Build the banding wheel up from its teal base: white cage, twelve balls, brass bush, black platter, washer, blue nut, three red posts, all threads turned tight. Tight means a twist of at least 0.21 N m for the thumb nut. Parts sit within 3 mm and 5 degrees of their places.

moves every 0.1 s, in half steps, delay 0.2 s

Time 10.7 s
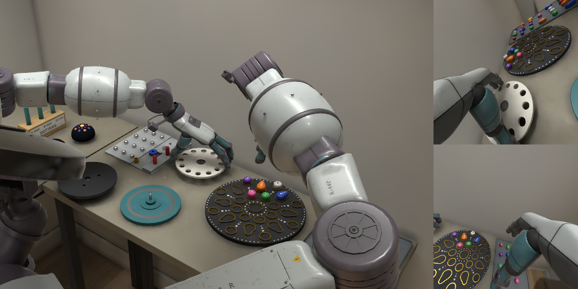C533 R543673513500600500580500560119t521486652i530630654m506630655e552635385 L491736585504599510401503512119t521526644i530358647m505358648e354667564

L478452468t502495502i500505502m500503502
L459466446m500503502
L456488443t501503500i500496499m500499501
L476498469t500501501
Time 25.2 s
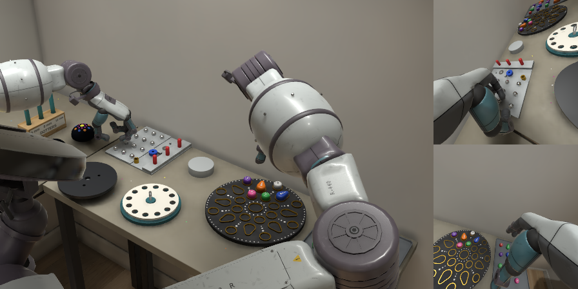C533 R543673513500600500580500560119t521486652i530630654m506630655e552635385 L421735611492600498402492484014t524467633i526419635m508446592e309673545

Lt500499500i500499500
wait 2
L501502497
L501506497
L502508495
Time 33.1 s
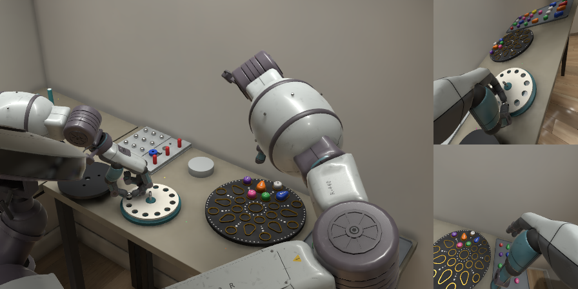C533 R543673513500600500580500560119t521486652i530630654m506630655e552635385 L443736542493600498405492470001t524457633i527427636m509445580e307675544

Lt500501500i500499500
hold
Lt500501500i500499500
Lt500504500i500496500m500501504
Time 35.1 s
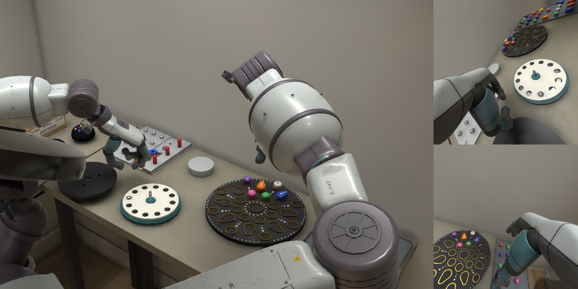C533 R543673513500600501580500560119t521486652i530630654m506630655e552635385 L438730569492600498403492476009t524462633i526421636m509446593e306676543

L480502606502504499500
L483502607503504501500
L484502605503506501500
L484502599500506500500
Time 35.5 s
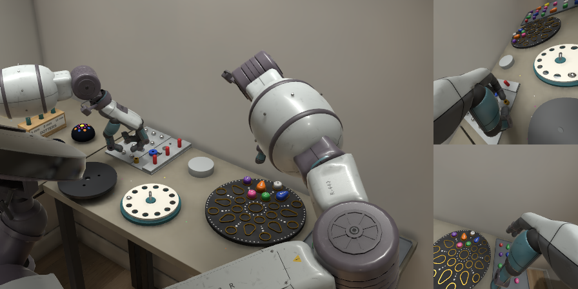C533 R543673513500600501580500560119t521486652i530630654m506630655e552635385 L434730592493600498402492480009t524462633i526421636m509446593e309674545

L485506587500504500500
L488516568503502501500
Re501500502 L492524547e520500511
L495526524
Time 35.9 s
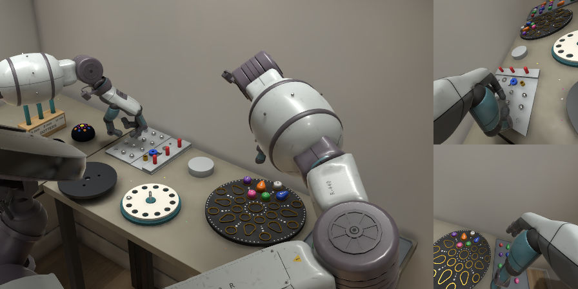C533 R543673513500600500580500560119t521486652i530630654m506630655e552635385 L430731614492600498402492484009t524462633i526421636m509446593e316669550

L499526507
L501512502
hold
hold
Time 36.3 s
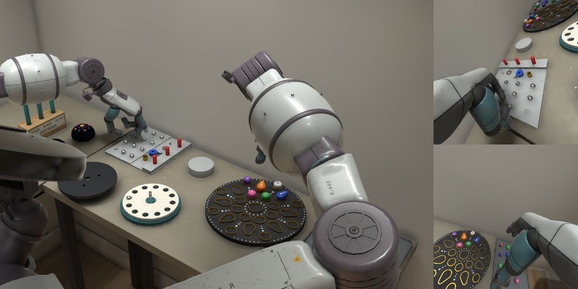C533 R543673513500600500580500560119t521486652i530630654m506630655e552635385 L429736620492600499402492484009t524462633i526421636m509446593e319669551

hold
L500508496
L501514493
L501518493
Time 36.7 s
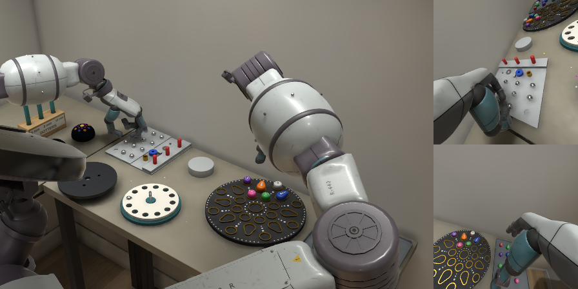C533 R543673513500600500580500560119t521486652i530630654m506630655e552635385 L429737620492600499402492484009t524462633i526421636m509446593e319669551

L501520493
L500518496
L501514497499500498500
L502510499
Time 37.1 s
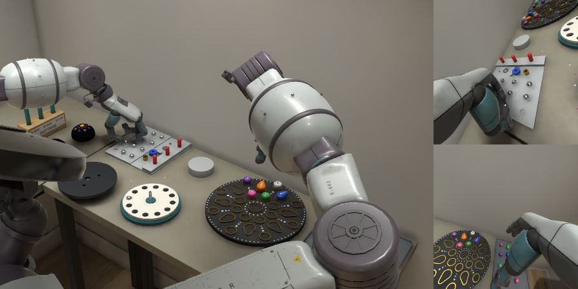C533 R543673513500600500580500560119t521486652i530630654m506630655e552635385 L429741619492600499402492484009t524462633i526421636m509446593e319669551

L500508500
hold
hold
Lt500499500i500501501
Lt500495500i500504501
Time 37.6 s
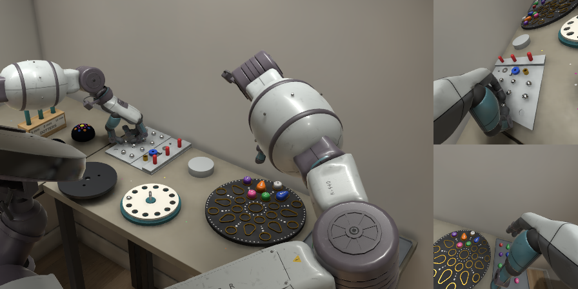C533 R543673513500600501580500560119t521486652i530630654m506630655e552635385 L429742618493600499401493484008t524462633i526422635m509446593e319669551

hold
Li500504500
Lt500501500i500500499
Lt500499499i500501499m500500498
Li500501499m500501496
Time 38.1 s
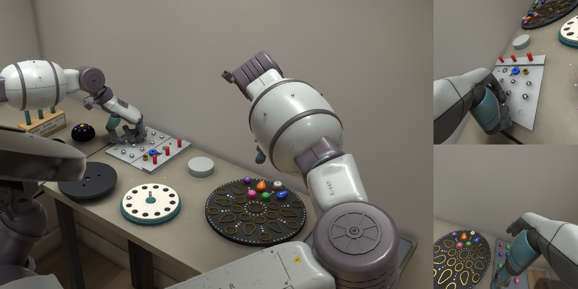C533 R543673513500600501580500560119t521486652i530630654m506630655e552635385 L429742618493600499401493484003t524459633i527426635m509446593e319669551

Lt500497499i500502500
Li500502500m500500496
Lm500500496
Lt501498499i500502500m500500496
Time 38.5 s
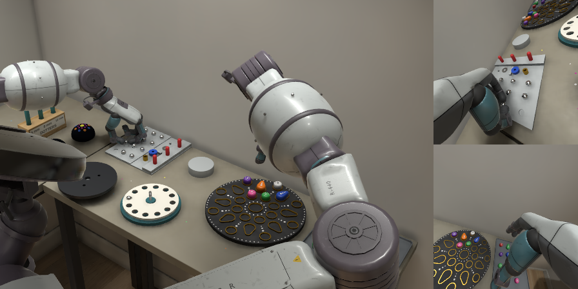C533 R543673513500600500580500560119t521486652i530630654m506630655e552635385 L429742618493600499402493484001t524459633i527427634m509446590e319669551

L500502500m500500496
L498500501m500500496
L498494501t500497500
L500488500m500499497
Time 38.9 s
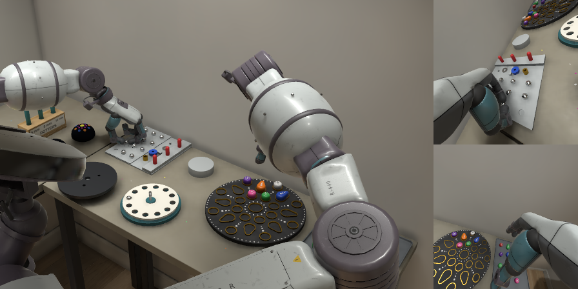C533 R543673513500600501580500560119t521486652i530630654m506630655e552635385 L429742618493600499402493484001t524458632i527427634m509446585e319669551

L500478500i501503499
L501468497
L502452490i501504499
L503442477500504500500
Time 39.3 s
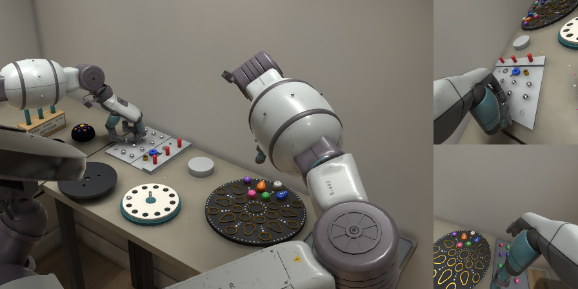C533 R543673513500600500580500560119t521486652i530630654m506630655e552635385 L429740618492600499402492484001t524457633i527427635m509445581e319669551

L509454444500506500500
L515476413500506500500
L517492399499508503500
L517498397498508501500
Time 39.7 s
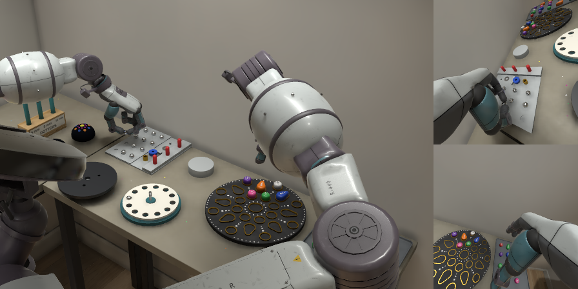C533 R543673513500600500580500560119t521486652i530630654m506630655e552635385 L430730615493600499401493486001t524458633i527428635m509445581e316669549

L517502397498508501500
L517502397498508501500
L518502396497508499500
L518502396497508499500
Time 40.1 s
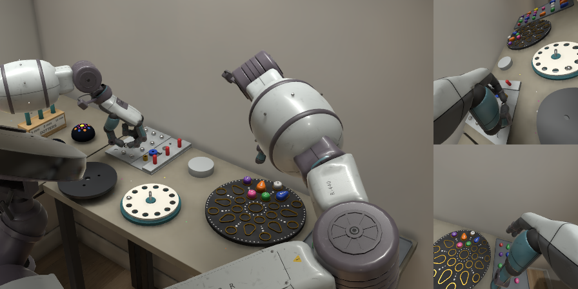C533 R543673513500600500580500560119t521486652i530630654m506630655e552635385 L434728590492600500401492492001t524458633i527428636m509445581e310673545

L518502396498508501500
L517500397498508501500
L517500399499508498500
L517502399497506499500
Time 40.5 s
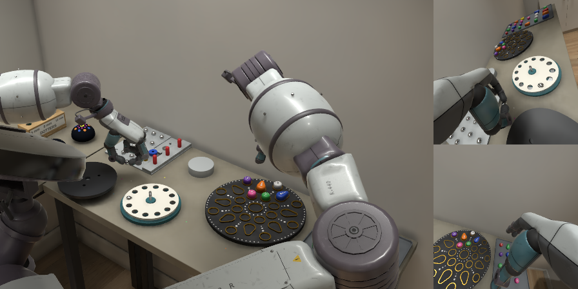C533 R543673513500600500580500560119t521486652i530630654m506630655e552635385 L438728567492600501400492498001t524458633i527428636m509445581e307675544

L516502406498506501500
L514502416498506501500
L512506432
L508512449
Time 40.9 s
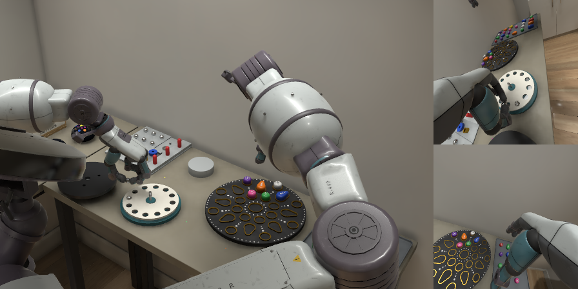C533 R543673513500600500580500560119t521486652i530630654m506630655e552635385 L441728548492600501400492502001t524458633i527428636m509445581e308675544

L504518470i500504497
L502520488
hold
hold
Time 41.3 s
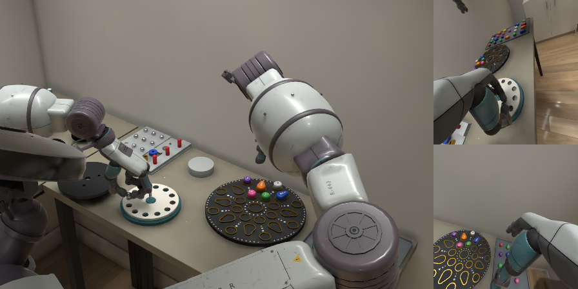C533 R543673513500600500580500560119t521486652i530630654m506630655e552635385 L444731534492600501400492504001t524458633i527428635m509445581e310673545

hold
L500510500
L498518501
L498522501499500498500
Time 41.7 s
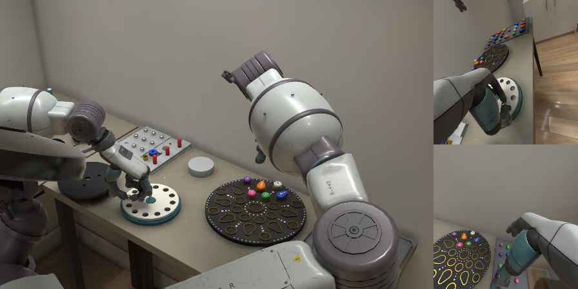C533 R543673513500600500580500560119t521486652i530630654m506630655e552635385 L444732534492600500400492504001t524458633i527428635m509445581e310674545

L500520500
L500514500
L500508500i501503498
Lt500499500i500501500
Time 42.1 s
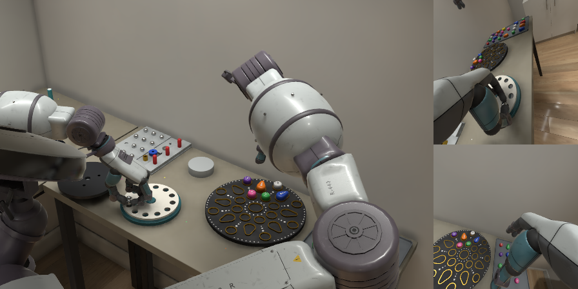C533 R543673513500600500580500560119t521486652i530630654m506630655e552635385 L444737534493600500400493504001t524458633i527428635m509445581e309674545

Lt500501500i500499500
hold
Lt500502500i500499500
Lt500502500i500497500m500500502
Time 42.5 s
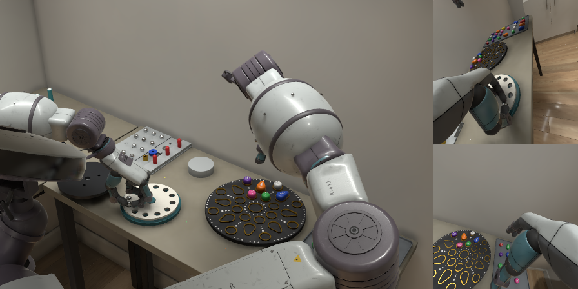C533 R543673513500600500580500560119t521486652i530630654m506630655e552635385 L444738534493600500400493504001t524458633i527427635m509445581e309674545

Lt500504500i499495500m500501506
Lt500503500m500501508
Lm500500508
Lm500500506
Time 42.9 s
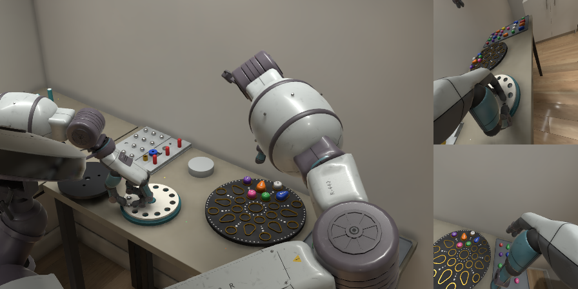C533 R543673513500600500580500560119t521486652i530630654m506630655e552635385 L444738534493600500400493504005t524460633i527424635m509445583e309674545

L500498500
L501486502m500500502
L500474504
L497464528
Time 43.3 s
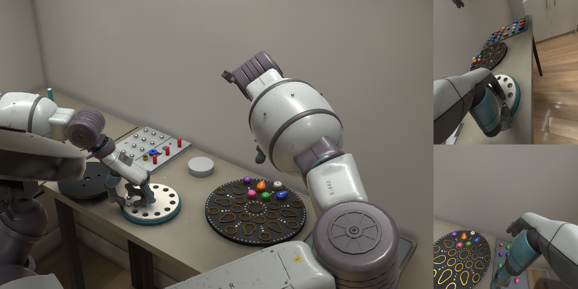C533 R543673513500600500580500560119t521486652i530630654m506630655e552635385 L444737534493600500400493504008t524462633i526422635m509446591e309674545

L495462554500496500500m500500501
L494478583500494500500
L493494601500494500500
L491502611501492502500
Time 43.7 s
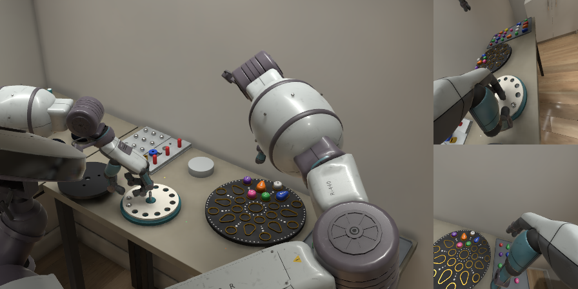C533 R543673513500600501580500560119t521486652i530630654m506630655e552635385 L443730540493600500400493503008t524463633i526422635m509446592e308675544

L492502612503492501500
L492502612502492499500
L492502612502492499500
L492502612503492501500
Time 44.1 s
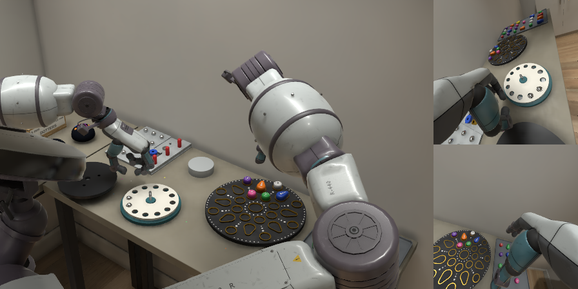C533 R543673513500600501580500560119t521486652i530630654m506630655e552635385 L441730563493600499400493498008t524463633i526422635m509446593e309674545

L492502612503494501500
L494502612502494499500
L493502610502492499500
L491502611503492501500
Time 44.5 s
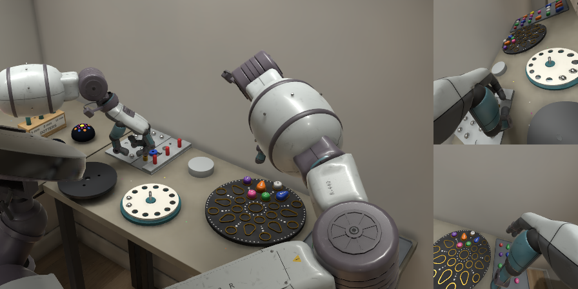C533 R543673513500600501580500560119t521486652i530630654m506630655e552635385 L439730588493600499401492493008t524463633i526422635m509446593e313671548

L491502611503492501500e541478524
L493502605502492499500e545482524
L494506596502494499500e544484520
L496514576
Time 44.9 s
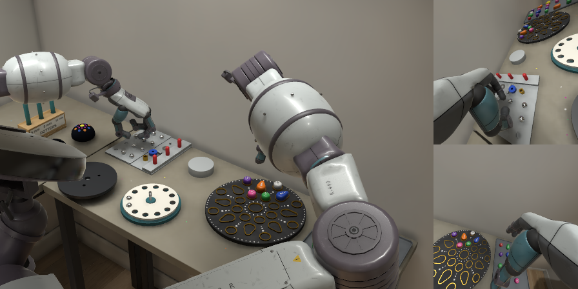C533 R543673513500600501580500560119t521486652i530630654m506630655e552636385 L437731612493600499401493487008t524463633i526422635m509446593e321665552

L496524552
L498528527
L499524509
L500516500
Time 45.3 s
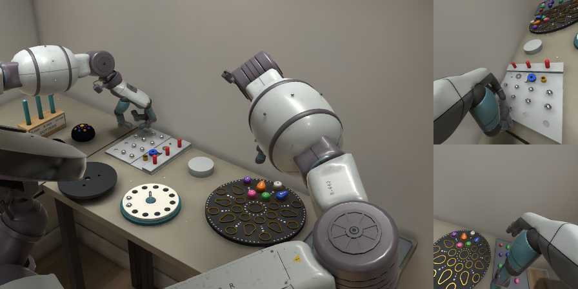C533 R543673513500600500580500560119t521486652i530630654m506630655e552635385 L436734629493600498401493485008t524463633i526422635m509446593e330662556

hold
L500500500
hold
L500500500
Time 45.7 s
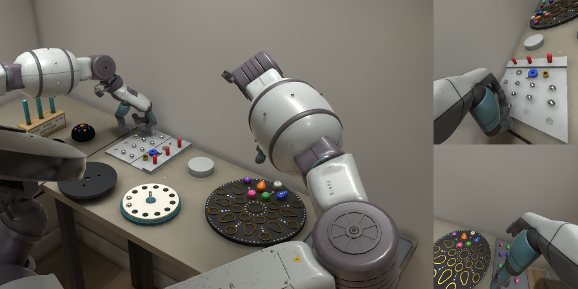C533 R543673513500600500580500560119t521486652i530630654m506630655e552635385 L436737630493600499401493485008t524463633i526422635m509446593e331663556

L500508496
L501516491501498502500
L499522492
L500520496
L499516498498500501500
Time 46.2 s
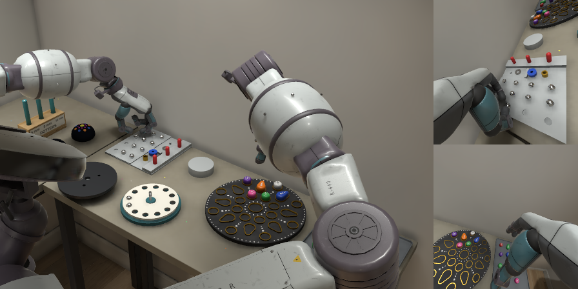C533 R543673513500600500580500560119t521486652i530630654m506630655e552636385 L436739629492600499402492484008t524463633i526422635m509446593e331663556

L502510499
hold
Li500499501
Lt500498500i500501501
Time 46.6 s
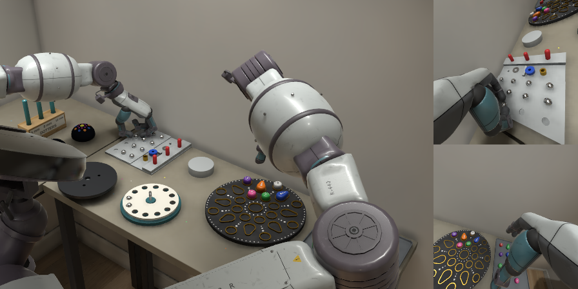C533 R543673513500600500580500560119t521486652i530630654m506630655e552635385 L436742628492600499402492484008t524463633i526422635m509446593e331663557

Lt500495500i500504501
hold
Lt500496500i500505500
Lt500501500i500500499
Lt500500499i500501499m500500498
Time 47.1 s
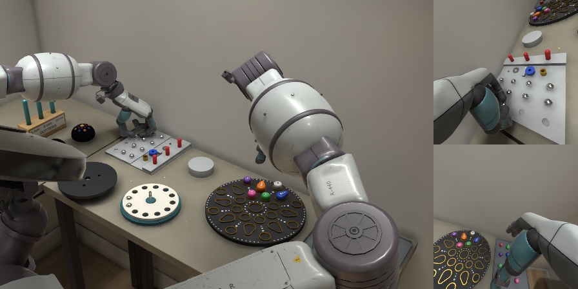C533 R543673513500600501580500560119t521486652i530630654m506630655e552636385 L436742628492600499402492484002t524459633i527426635m509446593e331663557

L498504501t500499498i500501499m500501496
L498500501t500497499i500502500
L500498500i500502500m500500496
L500494500i500503500m500500496
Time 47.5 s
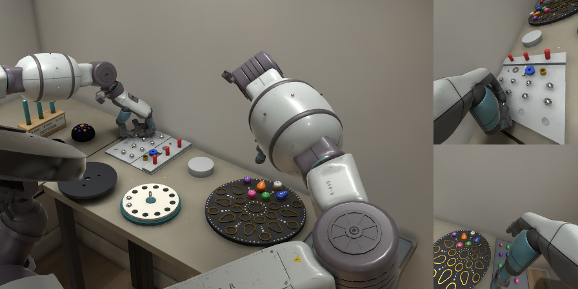C533 R543673513500600500580500560119t521486652i530630654m506630655e552636385 L436742628492600499402492484001t524458632i527427634m509446590e331663557

L500486500m500500496
L500476500t501497500m500500496
L501466497t501497499i501504498m500500496
L502450488
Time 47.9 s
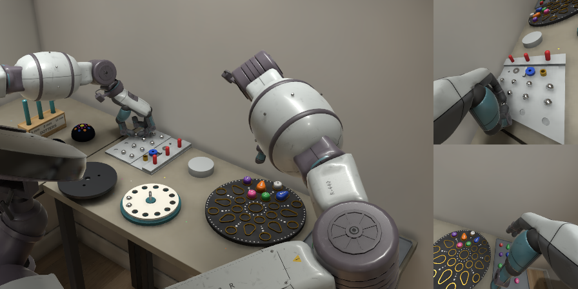C533 R543673513500600500580500560119t521486652i530630654m506630655e552636385 L436740628492600499402492484000t524458633i527427635m509447586e331663556

L503440471t500497499m500499498
L508454438m500498498
L511478410
L512494397
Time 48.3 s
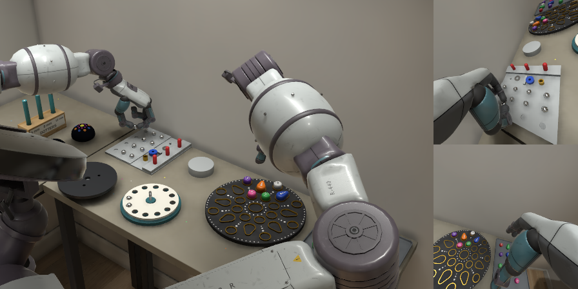C533 R543673513500600500580500560119t521486652i530630654m506630655e552636385 L436730624492600499402492484000t524458633i527428635m509446582e328662555

L512500392
L514502392
L515502393
L513502394
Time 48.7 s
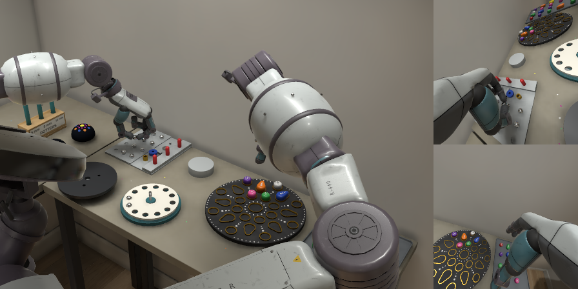C533 R543673513500600500580500560119t521486652i530630654m506630655e552636385 L439728601492600500402492484001t524458633i527428635m509445581e318667551

L512502392
L512500392
L513500394
L513502394
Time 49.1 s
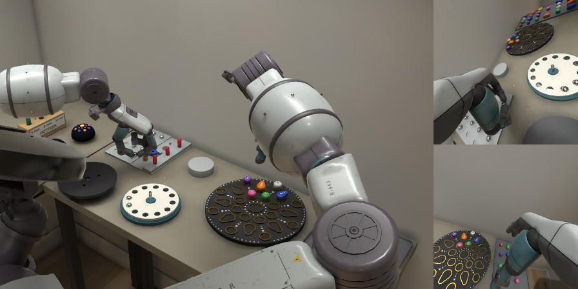C533 R543673513500600500580500560119t521486652i530630654m506630655e552636385 L443728578492600500402492484001t524458633i527428635m509445581e312671547

L513502394
L513500394
L513500394
L514500400
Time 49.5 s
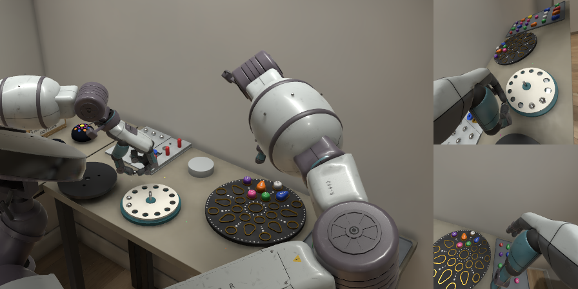C533 R543673513500600500580500560119t521486652i530630654m506630655e552635385 L446728555492600500402492483001t524458633i527428635m509445581e311673546

L511502410
L510506426
L507512445
L504518468
